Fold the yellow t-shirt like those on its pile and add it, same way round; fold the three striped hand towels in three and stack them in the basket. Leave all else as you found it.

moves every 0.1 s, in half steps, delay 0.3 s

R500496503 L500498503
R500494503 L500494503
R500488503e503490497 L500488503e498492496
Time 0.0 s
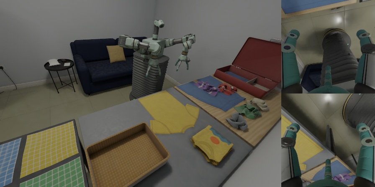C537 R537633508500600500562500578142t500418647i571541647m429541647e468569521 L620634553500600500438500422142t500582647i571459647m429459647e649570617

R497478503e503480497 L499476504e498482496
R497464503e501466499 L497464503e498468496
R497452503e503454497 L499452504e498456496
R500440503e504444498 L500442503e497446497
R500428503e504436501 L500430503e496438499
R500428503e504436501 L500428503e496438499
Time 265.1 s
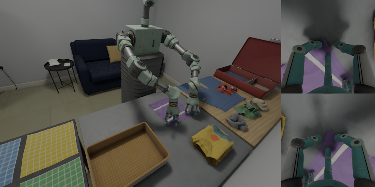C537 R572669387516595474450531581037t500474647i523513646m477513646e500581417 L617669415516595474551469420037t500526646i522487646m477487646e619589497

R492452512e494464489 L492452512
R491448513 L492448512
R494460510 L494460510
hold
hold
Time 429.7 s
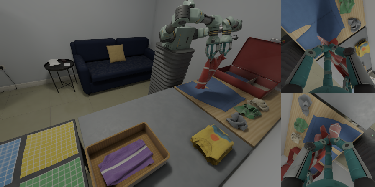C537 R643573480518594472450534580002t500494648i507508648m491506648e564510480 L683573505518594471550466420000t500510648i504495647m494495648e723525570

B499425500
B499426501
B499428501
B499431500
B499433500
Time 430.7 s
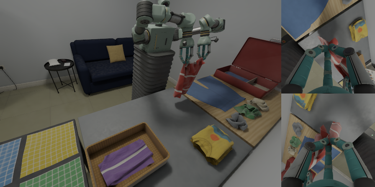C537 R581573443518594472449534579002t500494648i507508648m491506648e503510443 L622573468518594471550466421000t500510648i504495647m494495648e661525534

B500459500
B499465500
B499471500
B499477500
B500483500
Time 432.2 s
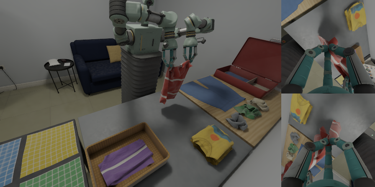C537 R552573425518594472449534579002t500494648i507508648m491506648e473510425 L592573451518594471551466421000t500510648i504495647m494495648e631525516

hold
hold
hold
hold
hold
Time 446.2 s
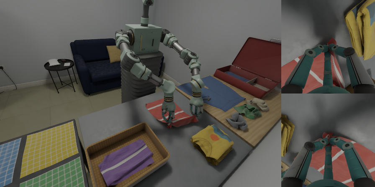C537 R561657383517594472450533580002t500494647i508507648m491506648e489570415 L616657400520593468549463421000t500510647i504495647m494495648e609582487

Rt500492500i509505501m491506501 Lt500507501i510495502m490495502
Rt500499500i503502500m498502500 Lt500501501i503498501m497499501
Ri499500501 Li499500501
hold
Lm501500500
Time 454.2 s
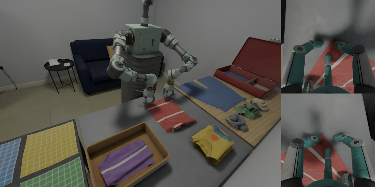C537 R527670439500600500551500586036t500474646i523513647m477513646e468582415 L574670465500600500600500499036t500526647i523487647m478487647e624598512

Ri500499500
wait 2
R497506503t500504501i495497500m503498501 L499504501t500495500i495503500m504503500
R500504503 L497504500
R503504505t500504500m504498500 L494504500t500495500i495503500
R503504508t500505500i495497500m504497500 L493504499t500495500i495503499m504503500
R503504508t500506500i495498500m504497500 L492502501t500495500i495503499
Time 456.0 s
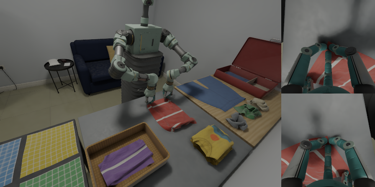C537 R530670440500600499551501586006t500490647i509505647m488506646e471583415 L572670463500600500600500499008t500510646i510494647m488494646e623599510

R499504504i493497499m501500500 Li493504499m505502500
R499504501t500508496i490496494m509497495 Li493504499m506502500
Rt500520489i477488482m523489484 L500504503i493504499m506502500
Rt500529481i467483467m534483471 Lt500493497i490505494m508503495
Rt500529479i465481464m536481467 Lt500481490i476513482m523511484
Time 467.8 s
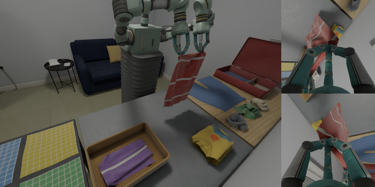C537 R558550413520593469549518585000t500494645i503503647m489505646e477508427 L597550437520593469598481507000t500508646i505499647m491497647e623518510

hold
B500499500
B500495500
B500487500
B501478501
B501470501
B501462501
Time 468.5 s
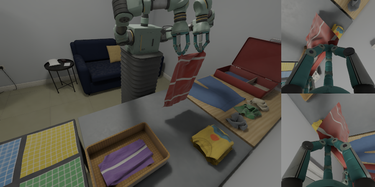C537 R558550413519593469549518585000t500494645i503503647m489505646e477508426 L596550437520593468598481507000t500508646i505499647m491497647e623518510

B501455500
B501449501
B501443501
B501438501
R497496503 B502434501
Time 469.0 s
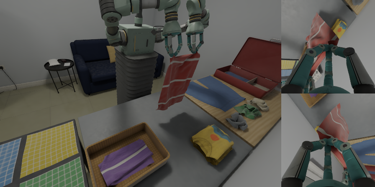C537 R543550403520593469549518585000t500494645i503503647m489505646e464509418 L581550427520593469598481507000t500508646i505499647m491497647e610518501

B502432501
B502429501
B501427501
B501427501
B502428501
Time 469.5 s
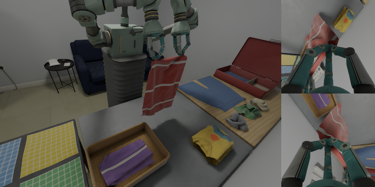C537 R517550386520593469549518586000t500494645i503503647m489505646e439508401 L555550411520593469598481507000t500508646i505499647m491497647e584518485

B502430501
B502432501
B501436501
B501440501
B501446501
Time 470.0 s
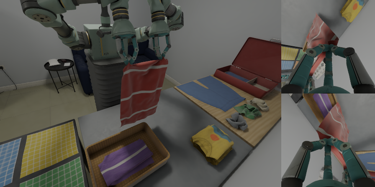C537 R487550367520593469548518586000t500494645i503503647m489505646e410508381 L525550391521593469598481508000t500508646i505499647m491497647e555518466

B501452501
B501459501
B501466501
B501474500
B500482500
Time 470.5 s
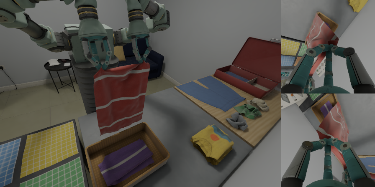C537 R464550352520593469548518586000t500494645i503503647m489505646e386508366 L502550376521593469598481508000t500508646i505499647m491497647e531518451

B500491500
hold
hold
hold
hold
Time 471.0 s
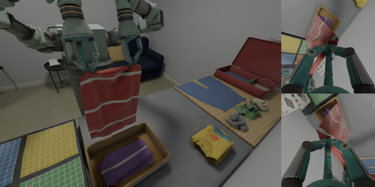C537 R456550346520593469548518586000t500494645i503503647m489505646e377508359 L494550370521593469598481508000t500508646i505499647m491497647e521518445

hold
hold
hold
hold
hold
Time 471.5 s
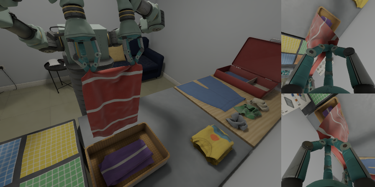C537 R458550347520593469548518586000t500494645i503503647m489505646e377508359 L496550371520593469598481508000t500508646i505499647m491497647e521518444

hold
hold
hold
hold
hold
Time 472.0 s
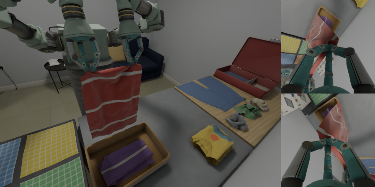C537 R457550347520593469548518586000t500494645i503503647m489505646e376508359 L495550371521593469598481508000t500508646i505499647m491497647e521518444

hold
hold
hold
hold
hold
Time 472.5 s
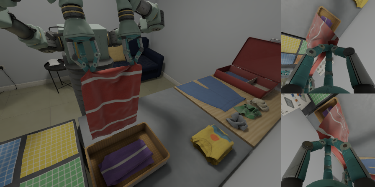C537 R457550347520593469548518586000t500494645i503503647m489505646e376508359 L495550371521593469598481508000t500508646i505499647m491497647e521518444

hold
hold
hold
hold
hold
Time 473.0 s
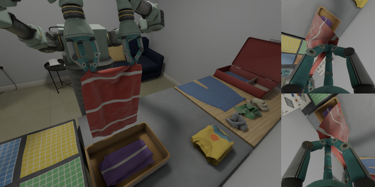C537 R457550347520593469548518586000t500494645i503503647m489505646e376508359 L495550371521593469598481508000t500508646i505499647m491497647e521518444

hold
hold
hold
R505496488499500499500 L505496488499500499500
R511494475494500498500 L513494474496500496500
R517494462493500496500 L519492461493500496500
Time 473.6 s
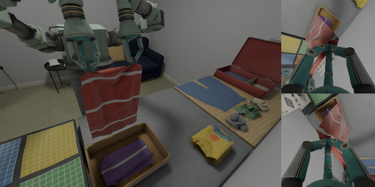C537 R457550347520593469548518586000t500494645i503503647m489505646e376508359 L495550371521593469598481508000t500508646i505499647m491497647e521518444

R520494456491500495500 L521492455493500496500
R520492453491500495500 L520492453493502496500
R520492453491502495500 L521492455493502496500
R520492456491502495500 L520490453491502495500
R521492455493502496500 L521490455491500495500
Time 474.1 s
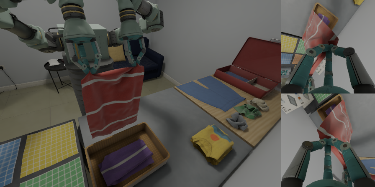C537 R460549341522592466548520585000t500494645i503503647m489505646e378509359 L498549365522592466598480508000t500508646i505499647m491497647e520518442

R525494453493500496500 L527492452491500495500
R529494449493500496500 L529496449491500495500
R534498447491500495500 L534498447
R535498445491500495500 L535500445493500496500
R535500445491500495500 L535498445493500493500
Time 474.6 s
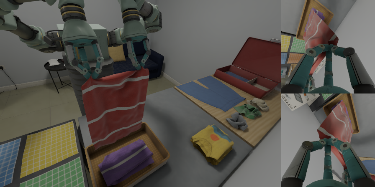C537 R465548331524589462549523584000t500494645i503503647m489505646e381510359 L502548356524589462597477509000t500508646i505499647m491497647e517519439

R533498444491500495500 L535498445491500495500
R533498444491500495500 L535498445493500493500
R535498445493500493500 L535500445491500495500
R535500445493500493500 L535500445491500495500
R535500445493500493500 L535500445491500495500
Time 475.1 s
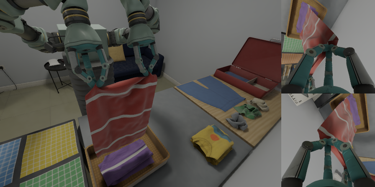C537 R472548320527586457550525583000t500494645i503503647m489505646e387513359 L509548344527587458596475510000t500508646i505499647m491497647e514521434

R533500444491500495500 L536498447491500495500
R535498445491500495500 L535498445491500495500
R535498445493500496500 L535498445491500495500
R534498450493500496500 L532498448
R523498465 L525498463496500496500
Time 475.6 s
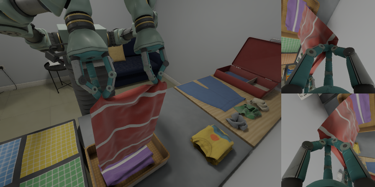C537 R479548309530583454551527582000t500494645i503503647m490505646e395517360 L517549333529584453596473511000t500508646i505499647m491497647e508523427

R512498481
hold
hold
L498498506499500499500
R496498504499500499500 L498498506
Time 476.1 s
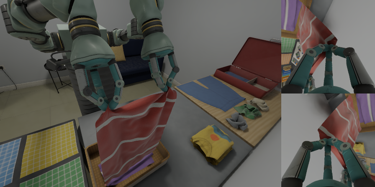C537 R484549301531581451551529581000t500494645i503503647m490505646e406521363 L522549324531582451595471512000t500508646i505499647m491497647e500525420

R497498503
hold
hold
hold
R495498506 L496498507
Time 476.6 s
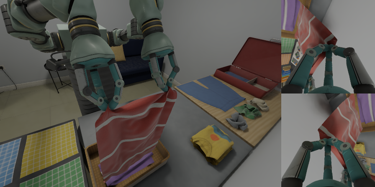C537 R484549300531581450551529581000t500494645i503503647m490505646e406521363 L522549324531581450595471512000t500508646i505499647m491497647e500525420

R493498507 L495498509
hold
hold
hold
hold
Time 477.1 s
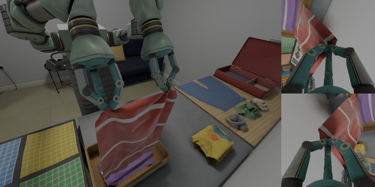C537 R484549300532581450551529581000t500494645i503503647m490505646e405521363 L522549324531581450595471512000t500508646i505499647m491497647e500525420

hold
hold
R496502504 L498502506
R496516504e514526505 L498516506e491524492
R496536504e514544505 L498536506e491544492
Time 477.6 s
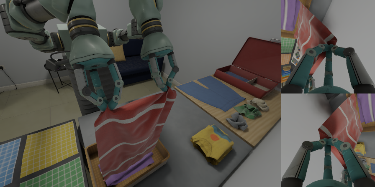C537 R484549301532581450551529581000t500494645i503503647m490505646e405521362 L522549325531581450595471512000t500508646i505499647m491497647e500525421

R496556504e513564503 L498556506e492564491
R497570503e510574501 L499570504e495574493
R497570503e508574499 L499570504e498574493
R497564503e510570501 L499564504e495570493
R496554504e513566503 L498552506e491562492
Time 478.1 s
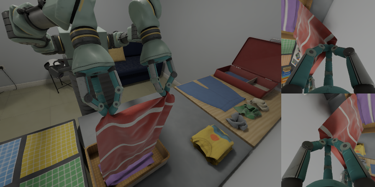C537 R484554301531581450551529581000t500494645i503503647m490505646e405525362 L522554325531581450595471512000t500508646i505499647m491497647e501530421

R495536506e518554510 L498536506e481548491
Le480530490
hold
hold
L498498506
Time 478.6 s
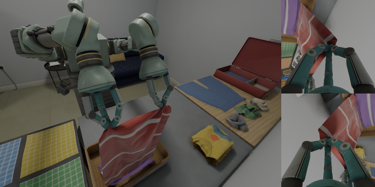C537 R484566300531581450551529581000t500494645i503503647m490505646e405537362 L522566325531581450595471512000t500508646i505499647m491497647e501542421

hold
hold
R497500503
hold
hold
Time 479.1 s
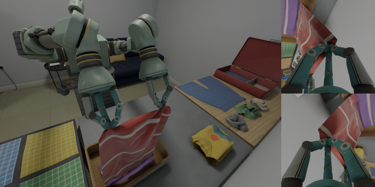C537 R484566301532581450551529581000t500494645i503503647m490505646e405538362 L522566325531581450595471512000t500508646i505499647m491497647e500543420

hold
hold
hold
hold
hold
hold
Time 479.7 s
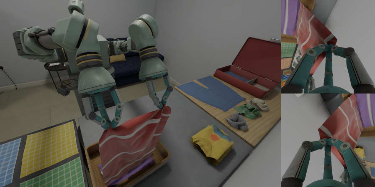C537 R484566301532581450551529581000t500494645i503503647m490505646e405538362 L522566325531581450595471512000t500508646i505499647m491497647e500543421

R503502497499500499500 L503502497499500499500
R508506488497500497500 L506506490497500497500
R512512481494502498500 L510510482494500498500
R511514478494502498500 L512514481494498498500
R508518485 L508518488
R501522499500500500500 L503522500500498500500
R495524506504500501500 L498526509503500500500
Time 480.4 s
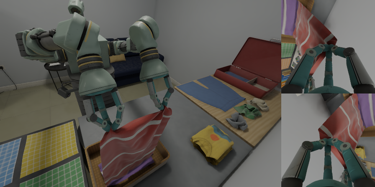C537 R485567299532580450552530580000t500494645i503503647m490505646e407540363 L523567323532580450595470512000t500508646i505499647m491497647e499544419

R491526513506500502500 L494526513504500501500
R488524516507500504500 L490524518506500502500
R487522521506500505500 L487520521507500504500
R486518522509500505500 L486516525509500505500
R483516525509500505500 L486514525510500506500
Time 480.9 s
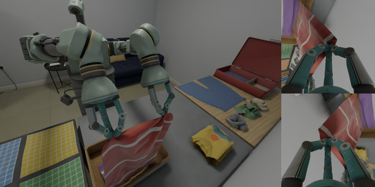C537 R486571297532580449552530580000t500494645i503503647m490505646e408542362 L524572321532580450594470513000t500508646i505499647m491497647e499547418

R483514525510500506500 L485514526509500508500
R483514525510500506500 L485514526509500508500
R483514525510500506500 L485514526510500506500
R483514525510500506500 L485516526510500506500
R482516527510500506500 L485516526510500506500
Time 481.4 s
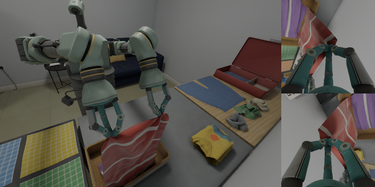C537 R484575300529584454551527582000t500494645i503503647m490505646e406542361 L522575325530584454595472511000t500508646i505499647m491497647e502547420

R482516527510500506500 L483516528510500506500
R482516527509500505500 L483516528510500506500
R482516527509500505500 L483516528510500506500
R482516527509500505500 L483516528509500505500
R483516528510500506500 L483516528509500505500
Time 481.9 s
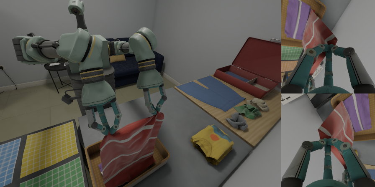C537 R481579305525588460550524583000t500494645i503503647m489505646e404542360 L519579329526588460597476510000t500508646i505499647m491497647e504548421

R485516526510500506500 L485516526509500505500
R483518525510500506500 L485516526510500506500
R483518525510500506500 L485518526510500506500
R482520527509500508500 L485518526510500506500
R482518527509500508500 L482518527510500506500
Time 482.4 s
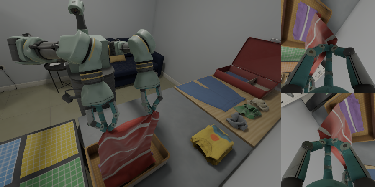C537 R478582309522591465549520585000t500494645i503503647m489505646e401542359 L516582334523591465597479508000t500508646i505499647m491497647e506548423

R482518527509500508500 L482518527510500506500
R483516525510500506500 L483518528510500506500
R483518525510500506500 L485518526510500506500
R485518526509500505500 L485518526510500506500
R483518528509500505500 L485518526510500506500
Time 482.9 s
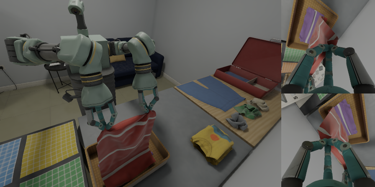C537 R475586314518594471548517586000t500494645i503503647m489505646e400543358 L513586338519594471598483507000t500508646i505499647m491497647e508549424

R482518527509500505500 L485518526509500505500
R482518527510500506500 L485518526509500505500
R483518525510500506500 L483518528509500505500
R483518525510500506500 L485518526510500506500
R483518525510500506500 L485516526510500506500
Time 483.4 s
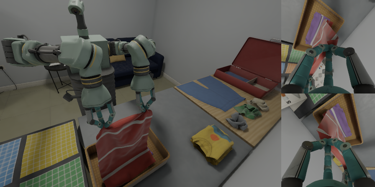C537 R472590318514596477548514587000t500494645i503503647m489505646e398543356 L510590343515596477599486506000t500508646i505499647m491497647e510550425

R483518525510500506500 L483516525510500506500
R483518525510500506500 L483516525510500506500
R482516527510500506500 L483518525509500508500
R483516525509500505500 L485518526510500506500
R485516526509500505500 L485518526509500505500
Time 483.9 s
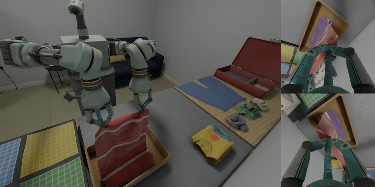C537 R470594323510598483547510588000t500494645i503503647m489505646e396544355 L508594347511598484599490505000t500508646i505499647m491497647e512551426

R485518526509500505500 L485518526509500505500
R485518526510500506500 L483518525509500505500
L487512521
R492506512 L492506515504500504500
L496500507
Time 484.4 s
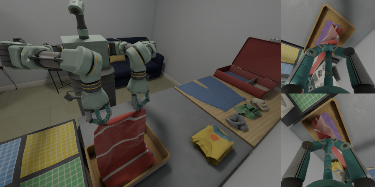C537 R467598327507599490547506588000t500494645i503503647m489505646e395546354 L505598352507599490600493505000t500508646i505499647m491497647e513553426

hold
hold
R497498503
hold
hold
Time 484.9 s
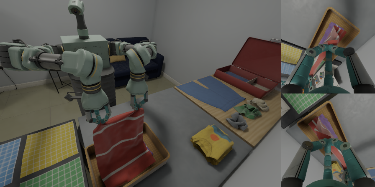C537 R465600330505600493546504588000t500494645i503503647m489505646e395546354 L503600354505600493600496505000t500508646i505499647m491497647e514554427

L499498501
L500498500
hold
hold
hold
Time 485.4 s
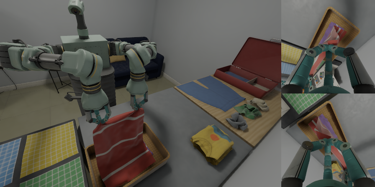C537 R465600330505600493546504588000t500494645i503503647m489505646e395546354 L503600354505600493600496505000t500508646i505499647m491497647e514554427

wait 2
R501504496496500499500 L504504496497500497500
R508512488493500496500 L508512488494500495500
R512520481491500495500 L513520482491500495500
R514524478490500494500 L514522478490500494500
R514524478490500494500 L514524478490500494500
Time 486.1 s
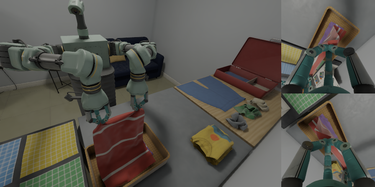C537 R465600329505600492546505588000t500494645i503503647m489505646e395546354 L504600353505600492600495504000t500508646i505499647m491497647e514554426

R514522478490500494500 L516524479490500494500
R514522478490500494500 L516522479490500494500
R513522477490500494500 L514522481490500494500
R514524478488500492500 L514524478488500492500
R513526479488502492500 L514526478488500492500
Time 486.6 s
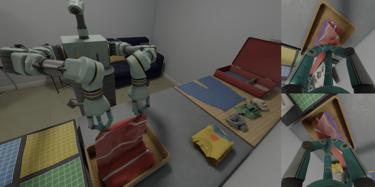C537 R468605324509599486547508588000t500494645i503503647m489505646e395550353 L507605348509599486600492505000t500508646i505499647m491497647e514557426

R513528479488502492500 L513528479488500492500
R513526479488500492500 L514528481488500492500e499538492
R513528479488500492500 L514528481488500492500
R512528481488500492500 L513528482488500492500
R512528481488500492500 L512528481488500492500
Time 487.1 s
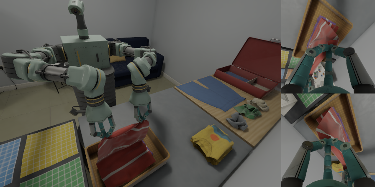C537 R472610320513597479548513587000t500494645i503503647m489505646e396554352 L510610344513597479599487506000t500508646i505499647m491497647e515562425

R512528481488500492500 L512528481488500492500
R513528479488500492500 L513528479488500492500
R513528479488500492500 L514528481488500492500
R513528479488500492500 L514528481490500494500
R513528479490500494500 L514528481490500494500
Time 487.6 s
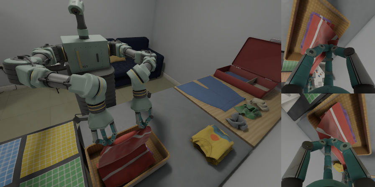C537 R474616315518594472548517586000t500494645i503503647m489505646e395559351 L513616339518594472598483507000t500508646i505499647m491497647e515568425

R512526481490500494500 L513528479490500494500
R512528481491500495500 L512528481490500494500
R512526484491500495500 L513526482491500495500
R512526484491500495500 L512526484491500495500
R512528484491500495500 L512526484491500495500
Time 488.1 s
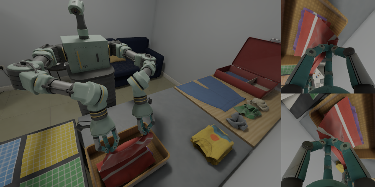C537 R477622310522591465549520585000t500494645i503503647m489505646e396564350 L516622335522591466597479508000t500508646i505499647m491497647e515573424

R510528482491500495500 L512526484491500495500
R512526481491500495500 L512526484491500495500
R512526481491500495500 L513526482493500493500
R512526481491500495500 L512526481493500493500
R510526482491500495500 L510528482491500495500
